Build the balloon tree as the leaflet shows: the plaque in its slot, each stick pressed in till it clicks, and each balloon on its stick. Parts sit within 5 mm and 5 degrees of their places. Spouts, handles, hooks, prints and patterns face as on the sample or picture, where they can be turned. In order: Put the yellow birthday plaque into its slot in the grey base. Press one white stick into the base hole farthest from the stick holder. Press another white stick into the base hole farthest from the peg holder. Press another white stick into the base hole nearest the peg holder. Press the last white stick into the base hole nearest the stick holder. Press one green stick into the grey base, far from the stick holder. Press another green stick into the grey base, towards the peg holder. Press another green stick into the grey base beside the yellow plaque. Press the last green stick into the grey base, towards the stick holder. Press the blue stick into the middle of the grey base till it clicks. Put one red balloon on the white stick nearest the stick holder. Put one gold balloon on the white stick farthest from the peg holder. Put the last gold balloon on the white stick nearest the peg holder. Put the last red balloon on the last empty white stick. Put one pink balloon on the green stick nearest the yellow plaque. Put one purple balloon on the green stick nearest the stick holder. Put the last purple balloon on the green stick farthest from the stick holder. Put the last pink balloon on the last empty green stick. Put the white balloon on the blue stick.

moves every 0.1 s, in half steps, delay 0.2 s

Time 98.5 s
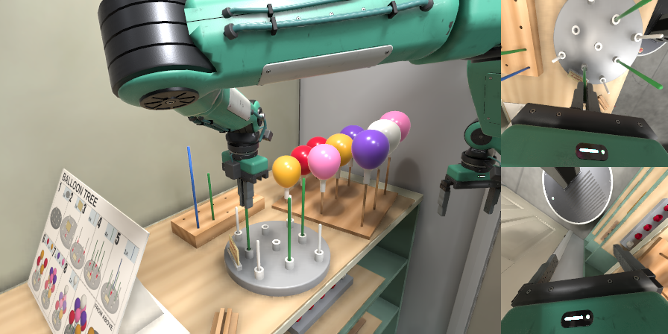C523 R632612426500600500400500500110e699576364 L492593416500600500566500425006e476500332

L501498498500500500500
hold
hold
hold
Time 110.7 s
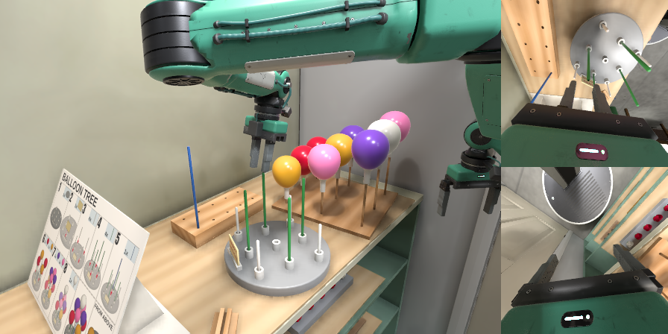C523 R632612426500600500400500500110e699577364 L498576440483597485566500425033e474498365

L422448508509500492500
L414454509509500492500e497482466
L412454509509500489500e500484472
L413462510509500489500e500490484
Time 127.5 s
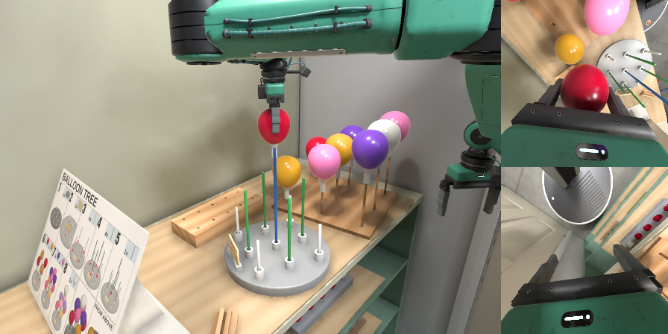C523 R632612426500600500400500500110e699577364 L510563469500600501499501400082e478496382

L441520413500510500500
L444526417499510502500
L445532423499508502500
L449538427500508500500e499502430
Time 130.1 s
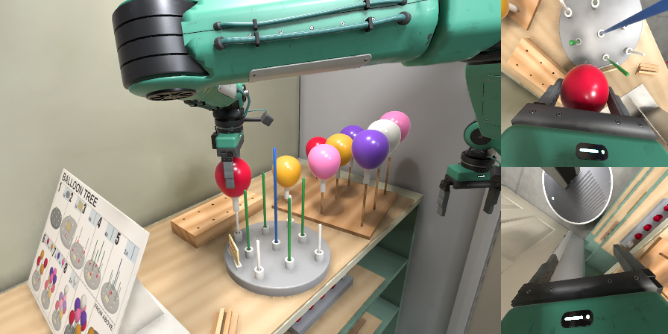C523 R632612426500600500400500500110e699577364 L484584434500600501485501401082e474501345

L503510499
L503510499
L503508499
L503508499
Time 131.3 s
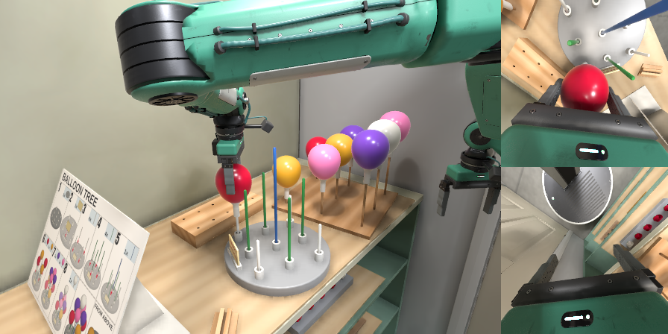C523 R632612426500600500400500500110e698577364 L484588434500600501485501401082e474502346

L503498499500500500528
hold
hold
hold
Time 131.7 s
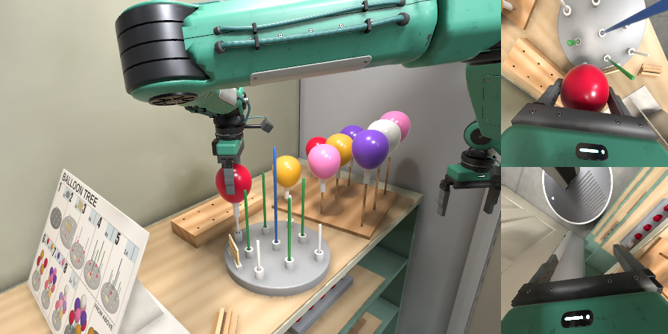C523 R632612426500600500400500500110e699577364 L484588434501600501485501401110e474502346

hold
L503488499
L504476500
L509460505
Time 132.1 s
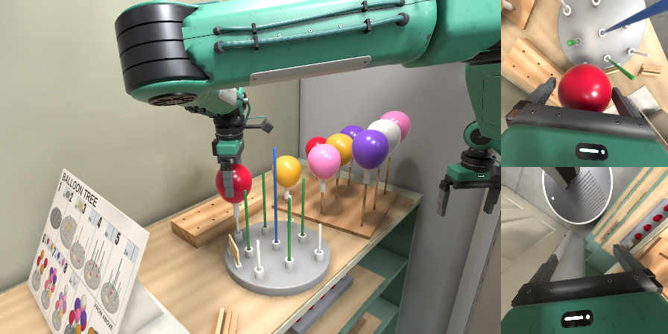C523 R632612426500600500400500500110e699577364 L484587434500600501485501401110e474502346

L514446512
L521434524
L529430537
L542444552
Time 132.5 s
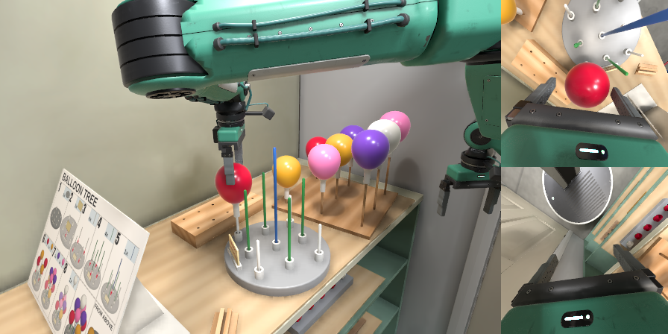C523 R632612426500600500400500500110e699577364 L486576437500600501485501401110e474499347

L551464564e500490569
L557488574e503494587
Re497504501 L559510578
L563526580499500502500
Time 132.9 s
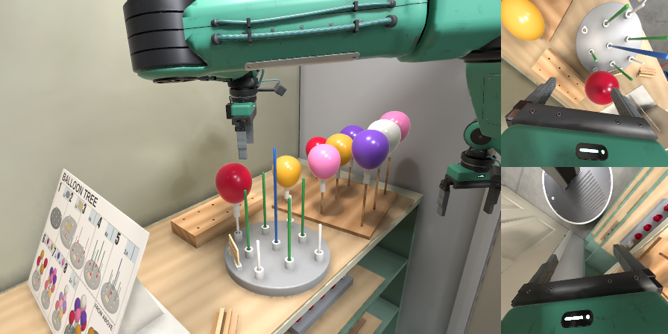C523 R632613426500600500400500500110e699577364 L496568451500600501485501401110e474497361

L563532580
L562542577
L561542579
L558546575
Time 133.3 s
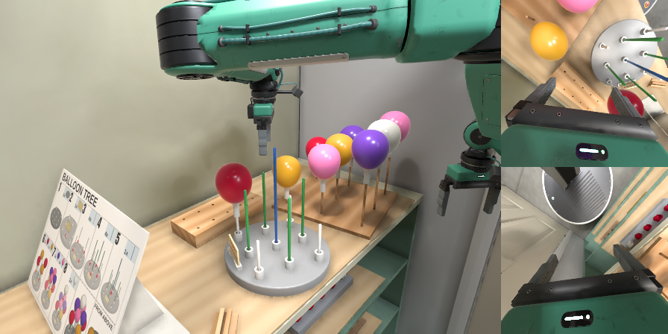C523 R632613426500600500400500500110e699577364 L509576469500600500485500401110e478501383

L555546569
L546542556
L537534544
L524524527
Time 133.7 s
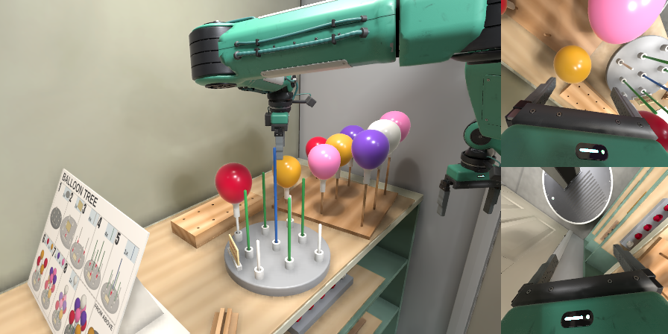C523 R632613426500600500400500500110e699577364 L522587485500600500485500401110e486508401

L514514515
L508506507
hold
hold
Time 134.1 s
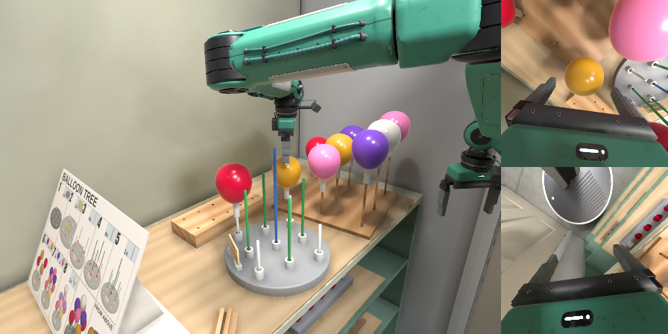C523 R632612426500600500400500500110e699577364 L524590489500600500485500401110e490510405

hold
L503498499
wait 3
L501506498
L501518498
L503534499
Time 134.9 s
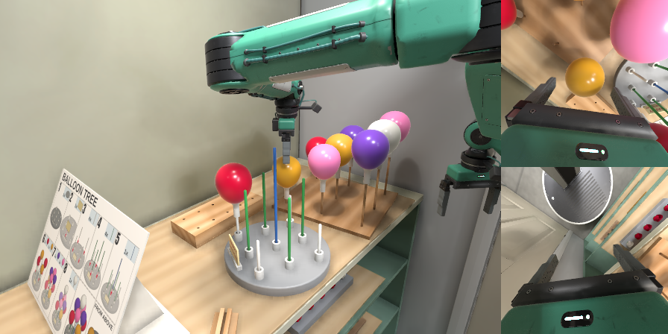C523 R632612426500600500400500500110e699577364 L524592489500600500485500401110e490511406

L503544499
L501546498
L503544499
L503532499
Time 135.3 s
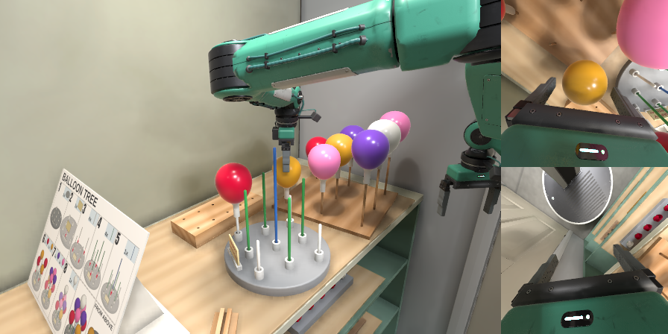C523 R632612426500600500400500500110e699577364 L524600489500600500485500401110e491516406

L504518498
L501506498
hold
hold
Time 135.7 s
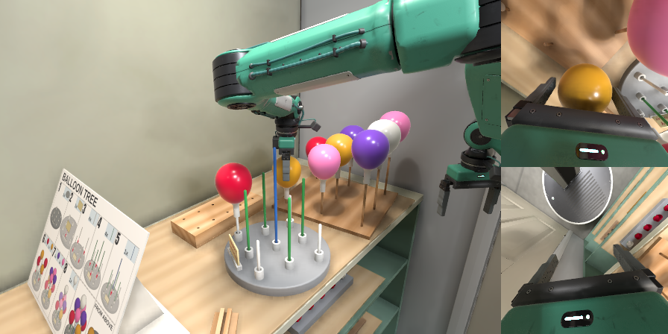C523 R632612426500600500400500500110e699577364 L524606489500600500485500401110e492518407

L503498499500500500476
hold
hold
hold
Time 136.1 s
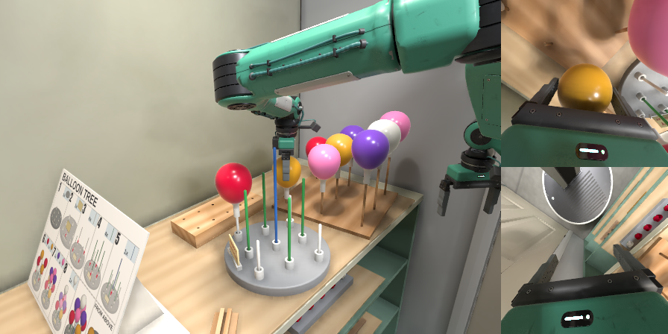C523 R632612426500600500400500500110e699577364 L524606489500600500485500401092e492518407

hold
hold
L502490497500500500497
L501482498
L501470498500500500496
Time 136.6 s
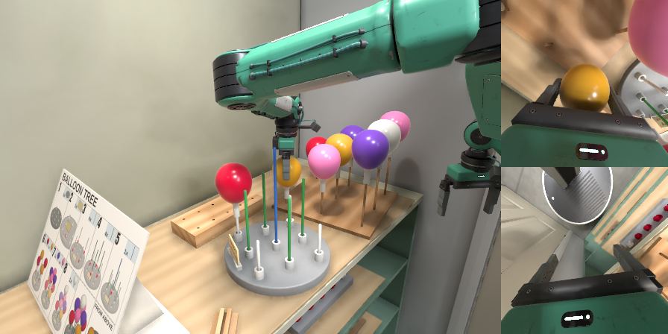C523 R632613426500600500400500500110e699577364 L524605489500600500485500401085e492518407

L501460498
L497446494
L492438486499500502497
L481432473
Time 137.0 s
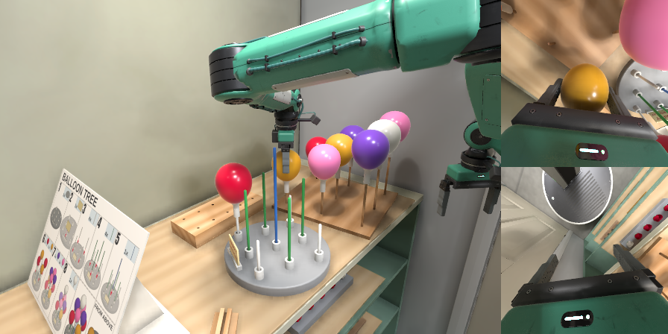C523 R632613426500600500400500500110e699577364 L523595488500600500485500401082e490514405

L472434461
L462436450
L458436441
L455436433
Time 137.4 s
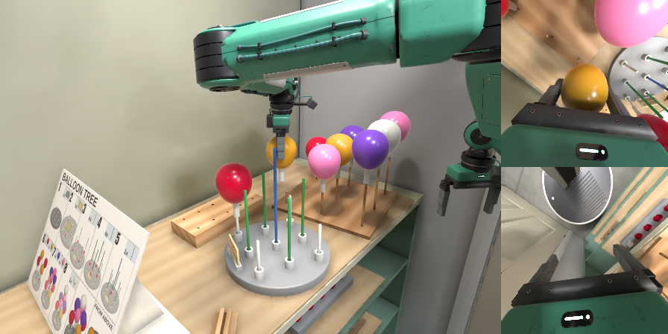C523 R632613426500600500400500500110e699577364 L517583480499600500485500401081e484506396

L456436431e469462422
L460438429498500499500e475466423
Re497500501 L466436427e478470421
L468438427e482472418
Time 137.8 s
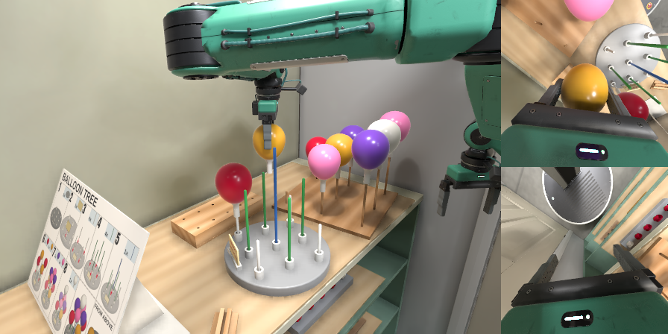C523 R632612426500600500400500500110e699577364 L507569465500600500485500401081e477499378

L470438423e486476416
L474438421e491478414
L479442419500500500500e496480410
L482452414
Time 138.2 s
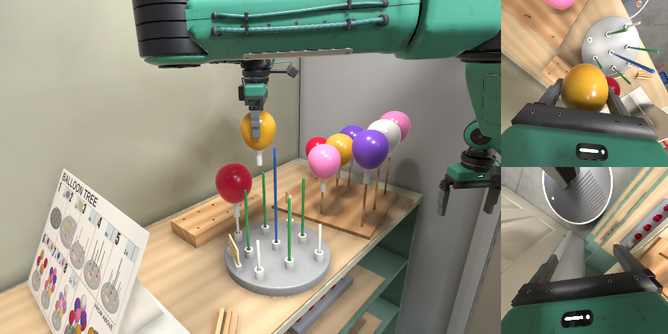C523 R632612426500600500400500500110e699576364 L500555448500600500485500401081e474493359

L484462410
L490478409
L495498407498500499500
L500522412
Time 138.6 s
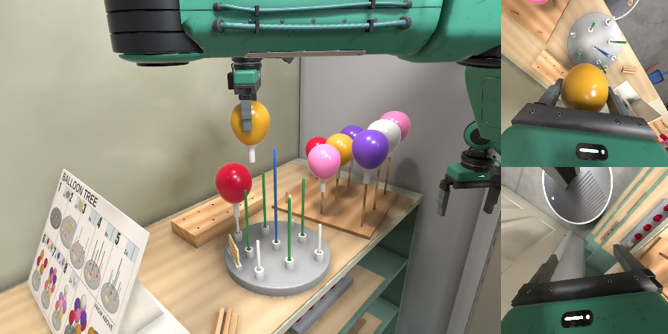C523 R632612426500600500400500500110e698578364 L496548429500600501485501401081e475491338

L503540419
L505558427
L507572435
L508578442
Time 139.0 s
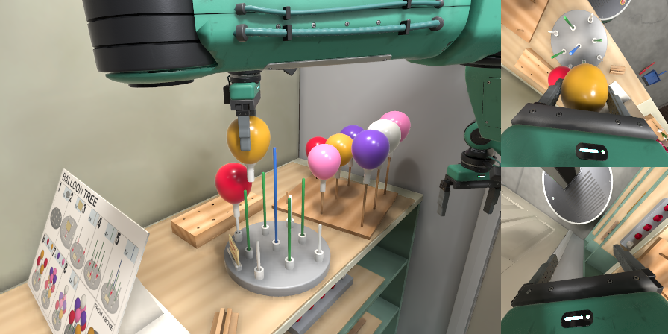C523 R632612426500600500400500500110e698578364 L495556411500600501485501401081e479495319

L508576449
L508564461
L509550468
L507534479
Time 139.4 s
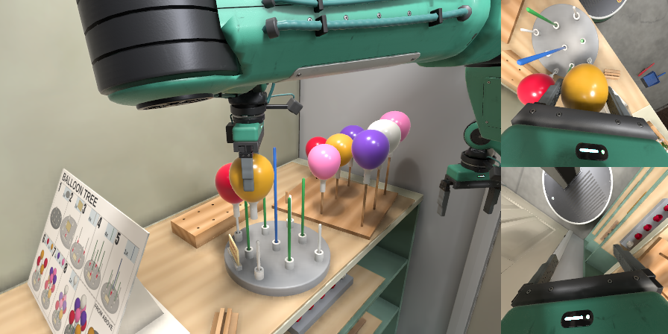C523 R632612426500600500400500500110e698578364 L497574399500600500485500401081e483496310

L505520487
L503508495
hold
L503498499
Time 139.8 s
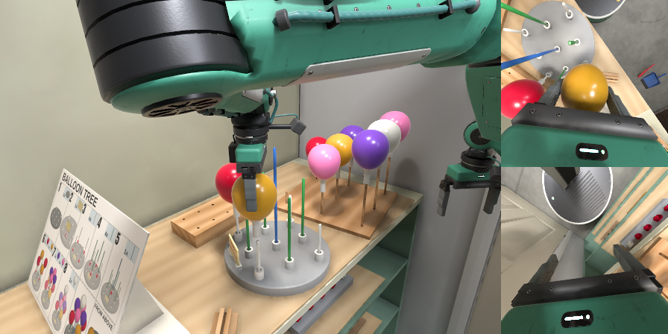C523 R632612426500600500400500500110e698578364 L497579397500600500485500401081e484497309

L504498498
hold
L503498499
hold
hold
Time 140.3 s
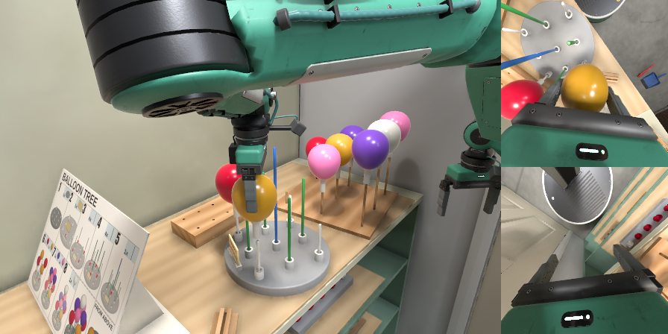C523 R632612426500600500400500500110e698578364 L497579397500600500485500401081e484497308

hold
L504502500502500501500
L505508499
L505508499502500501500
L504508500
L503508499502500501500
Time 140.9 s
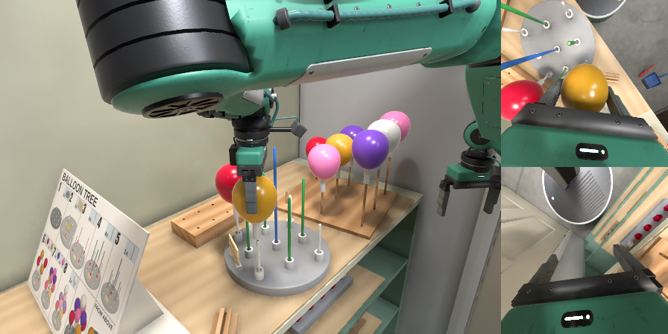C523 R632612426500600500400500500110e698578364 L497580397500600501485501401081e484497309

L503506499
L503506499
L503508499
L503510499
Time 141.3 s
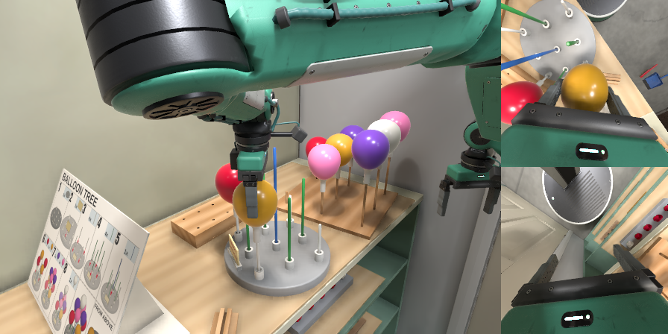C523 R632612426500600500400500500110e698578364 L497582397500600502485502401081e484497309

L503510499
L503510499
L503510499
L503510499
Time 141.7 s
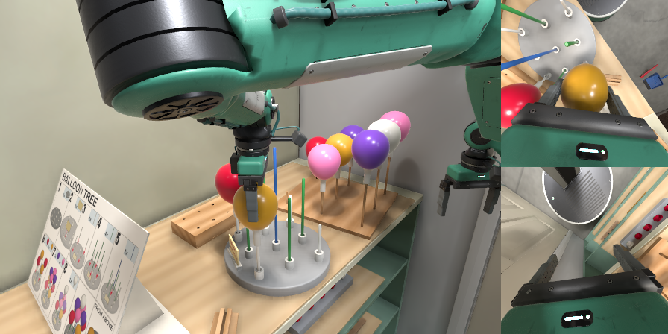C523 R632612426500600500400500500110e698578364 L497585397500600502485502401081e483497310

L503510499
L503510499
L503510499
L503508499500500500497e497496505
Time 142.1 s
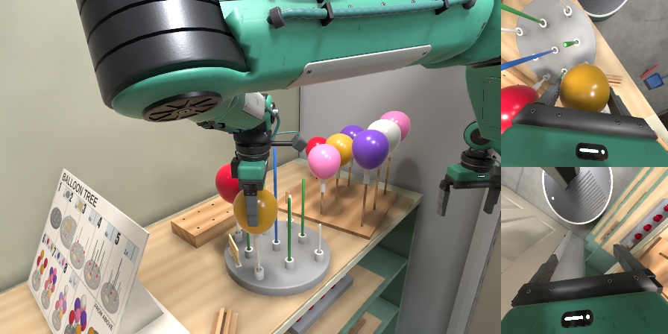C523 R632612426500600500400500500110e698578364 L497587397500600502485502401086e483498311

L503510499e497496505
L501516498500500500497e497500505
L501498498
R500498500
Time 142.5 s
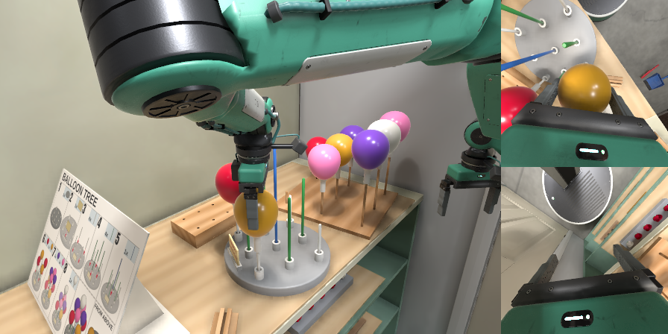C523 R632612426499600500400499500110e698577364 L498588397500600502485502401091e483497311

L502500501500500500497
hold
L504498500502500501508
L504498500502500501508
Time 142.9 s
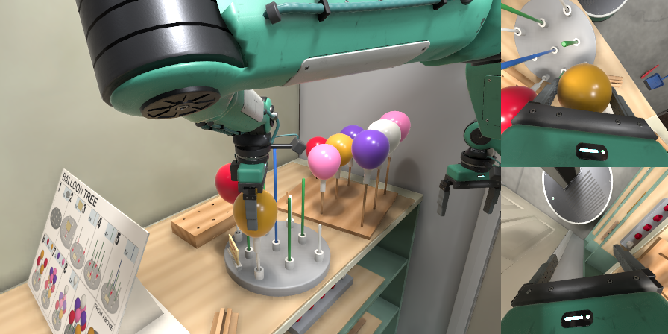C523 R632612426500600500400500500110e698577364 L497588397500600502485502401093e483497311

L503498499500500500516
hold
hold
hold
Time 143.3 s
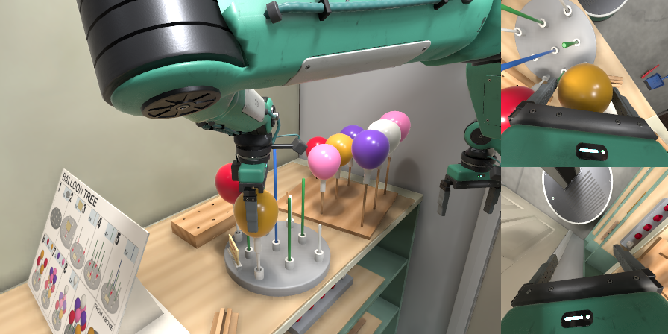C523 R632612426500600500400500500110e698577364 L497588397500600502485502401110e483497311

L503494499
L503486499
L504474500
L507458504
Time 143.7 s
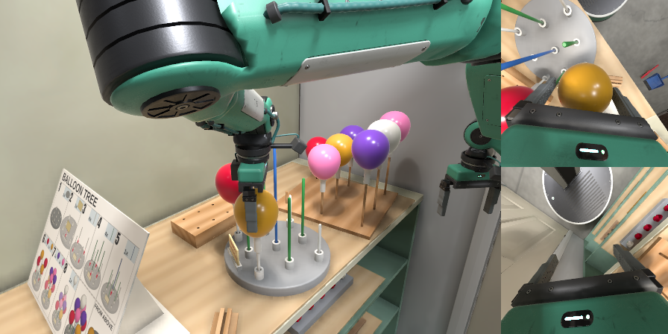C523 R632612426500600500400500500110e698577364 L497587397500600502485502401110e483497311

L508440509
L513418514500498500500
L519408520500496500500
L525408528
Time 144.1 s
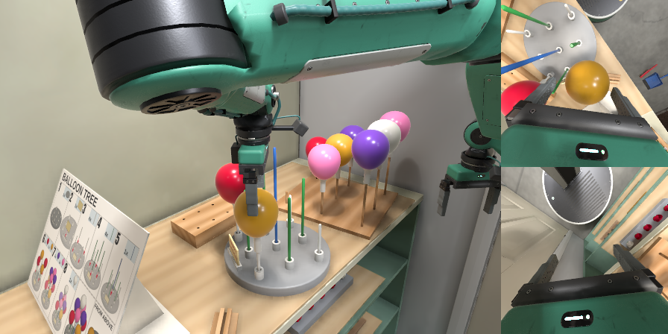C523 R632612426500600500400500500110e698577364 L499574398500600502486502401110e484496309

L533414539500496500500
L539430552
L547452564498496499500
L555476573498496499500e466496603
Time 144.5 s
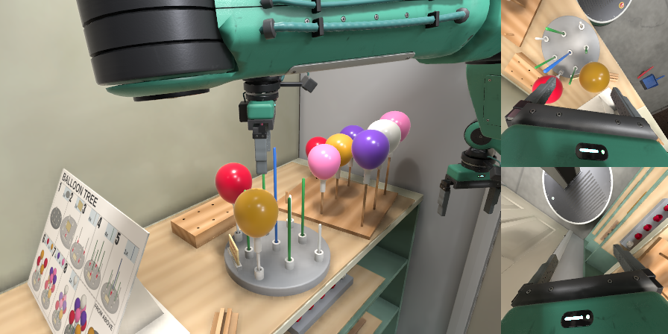C523 R632612426500600500400500500110e698577364 L505556407500600502488502401110e480495316

L561494579500496500500e471494615
L565506583
L567514584500496500500
L567520584500496500500
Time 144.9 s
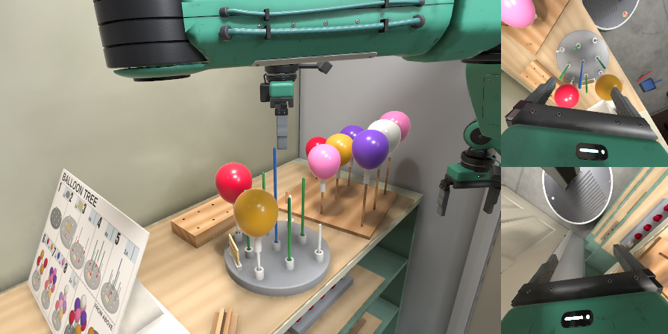C523 R632612426500600500400500500110e698577364 L517554424500600501491501400110e474494341

L567520584500496500500
L565520583e512510620
L564518585502496501500e520506618
L565518583502496501500
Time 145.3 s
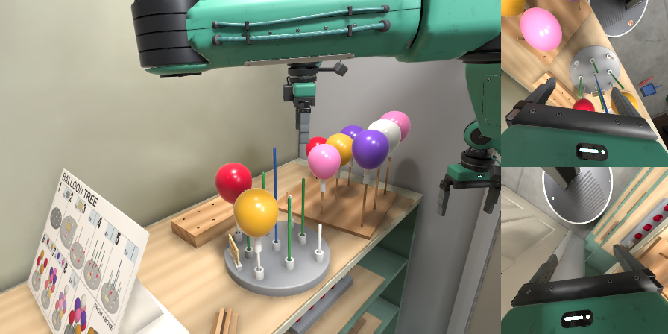C523 R632612426500600500400500500110e699577364 L531559443500600500494500400110e475497370

L567518584500496500500
L567520584
L567520584502496501500
L565520583502496501500
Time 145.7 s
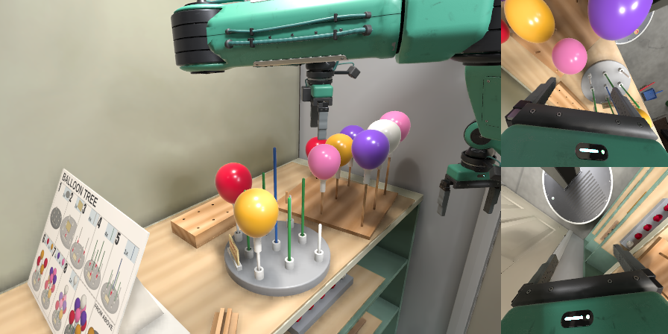C523 R632612426500600500400500500110e698578364 L546563462500600500497500400110e482500395

L563522582500496500500
L561526579
L555528573503498499500
L546526561503496499500
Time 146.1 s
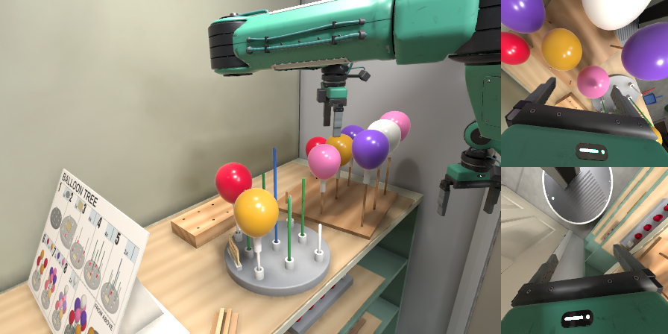C523 R632612426500600500400500500110e698577364 L561570482500600499500499400110e495504415

L535524543
L522518526
L511510513
L504504505
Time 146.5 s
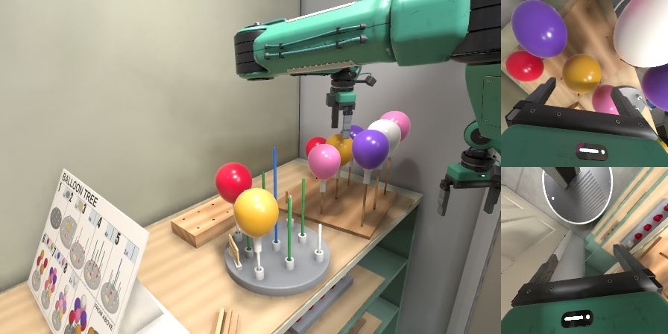C523 R632612426500600500400500500110e698577364 L567574491500600499502499400110e504508424

hold
hold
L503498499
hold
hold
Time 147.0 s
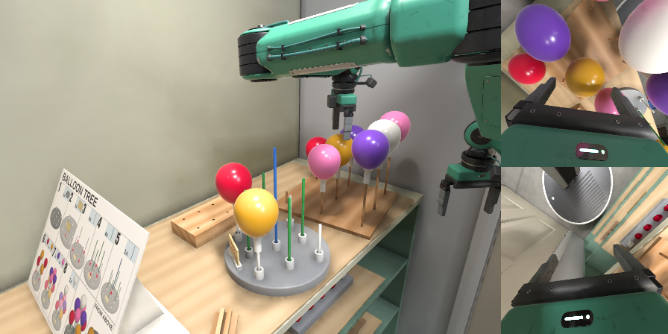C523 R632612426500600500400500500110e698577364 L568575492500600500502500400110e504509425

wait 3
L499500497
hold
hold
L502506497
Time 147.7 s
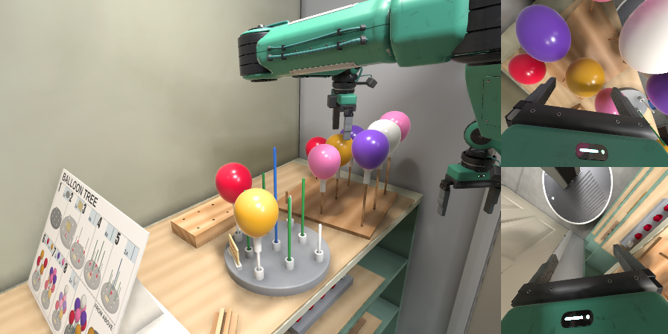C523 R632612426500600500400500500110e698577364 L568575492500600500502500400110e504509424

L502518497
L500532496
L500544496e506516501
L499548497
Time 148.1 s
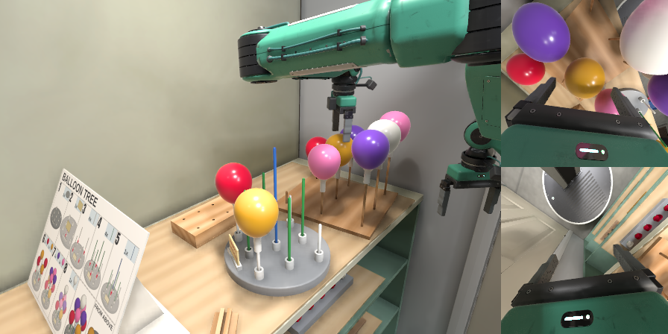C523 R632612426500600500400500500110e698577364 L568578492500600500502500400110e505511424

L499544497
L502532497
L501518498
hold
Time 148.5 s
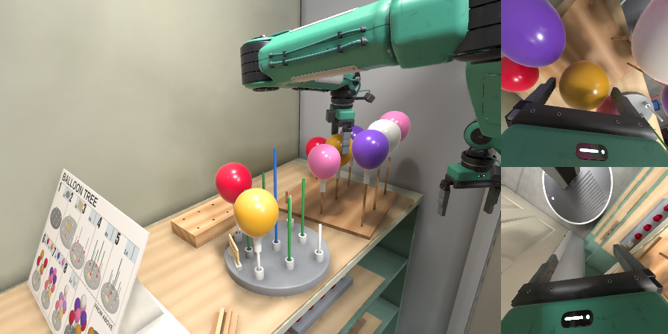C523 R632612426500600500400500500110e699577364 L567589491500600500502500400110e506515424

hold
L501498498500500500476
hold
hold
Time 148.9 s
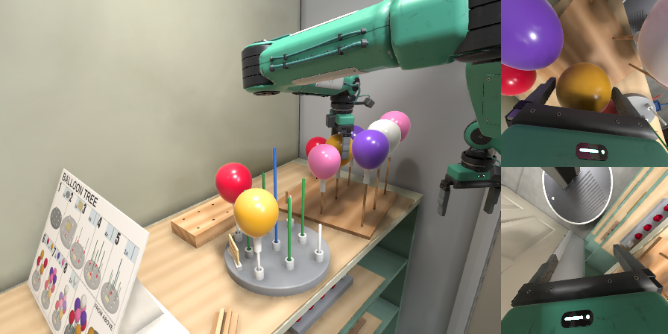C523 R632612426500600500400500500110e699577364 L567590491500600500502500400108e506515424

hold
hold
hold
L503492499500500500492
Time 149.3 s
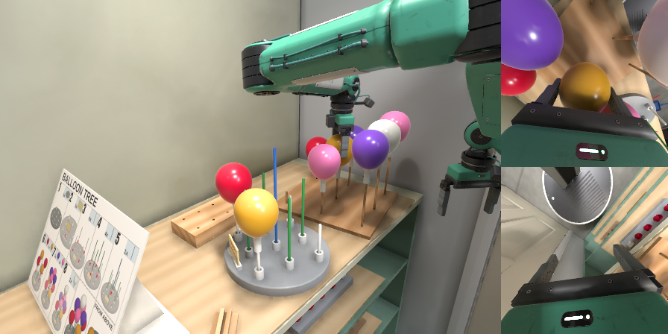C523 R632612426500600500400500500110e699577364 L567590491500600500502500400086e506515424

L503484499
L501472498
L498460499
L493450500
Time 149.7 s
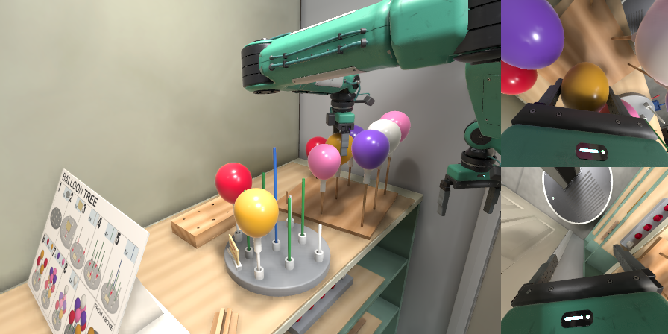C523 R632612426500600500400500500110e699577364 L567587491500600500502500400080e505514424

L482444503
L463450504500502500500
L446460506500504500500
L426474504500504500500
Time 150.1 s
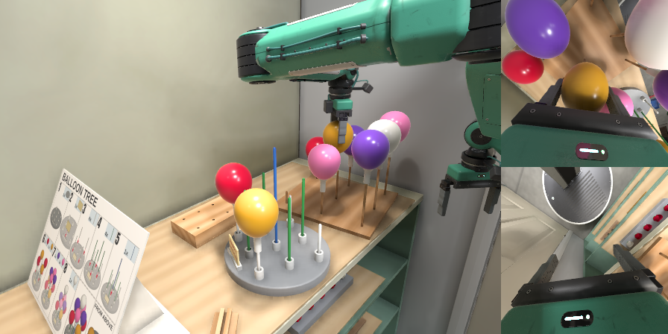C523 R632612426499600500400499500110e699577364 L563576492500600500501500400080e502508422

L412484500500504500500
L408496491500506500500
L407504481500506500500
L413508466500506500500
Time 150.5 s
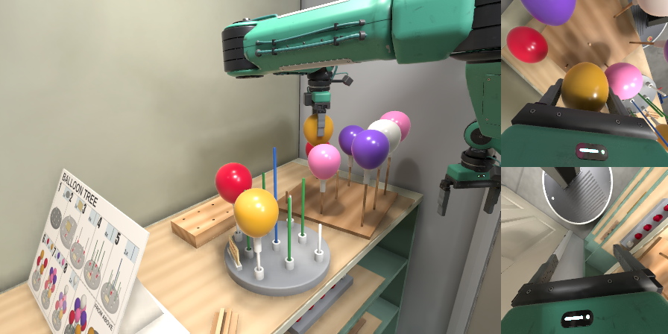C523 R632612426500600500400500500110e699577364 L544573493500600500497500400080e495505414

L421508453499506502500
L435510437501506503500
L450510423502506501500
L466510411500506500500
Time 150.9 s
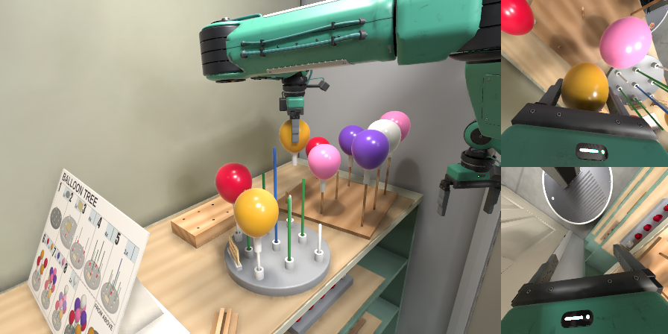C523 R632612426500600500400500500110e699577364 L525575481500600500492500400080e486505400

L479508405498506499500
L493508404498506499500
L502508409500506500500e479496428
L507506423e484490440
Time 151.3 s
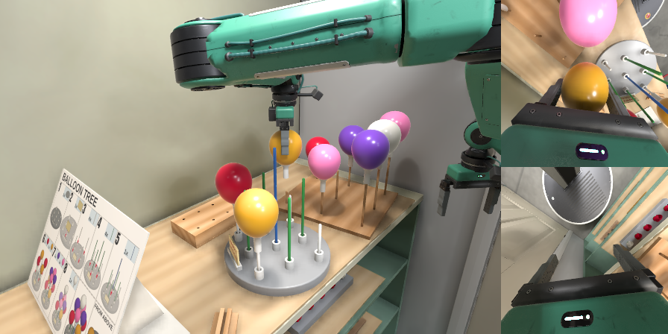C523 R632612426500600500400500500110e699577364 L520577463500600500488500401080e478505381

L510502439499502502500e489494455
L509502459497502501500
L507500476498502499500
L504498489
